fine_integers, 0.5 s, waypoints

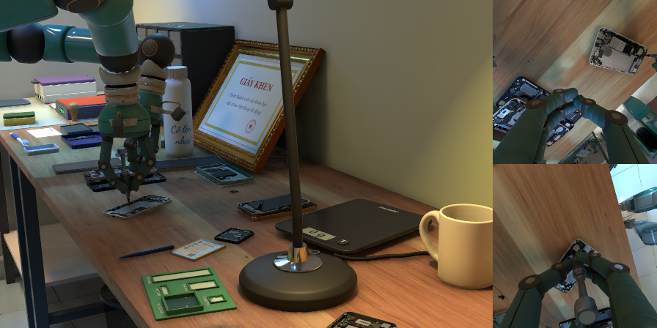R 500 -103 62, 1 0 -100, -93 36 -1, 3, tips 0 -9 145, 12 9 146, -12 13 145. L 562 49 55, -29 -12 -95, -70 -65 29, 0, tips 0 6 145, 12 -4 146, -12 -3 146. Base. Camera 172 -1256 391, 43 87 -25, 90 -45 -2
50039,-10307,6156,-17736,25855,-106,313,0,-930,14509,1151,884,14578,-1152,1303,14548,56214,4852,5486,26500,-11751,-3207,0,0,567,14510,1152,-394,14625,-1152,-315,14631,0,0,0

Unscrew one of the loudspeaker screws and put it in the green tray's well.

49730,-10212,6212,-2898,31219,-43,0,0,1148,13414,1151,-191,14095,-1152,-840,13504,56215,4861,5605,26502,-11750,-3187,0,0,388,14444,1151,-241,14542,-1151,-162,14586,23,2,0
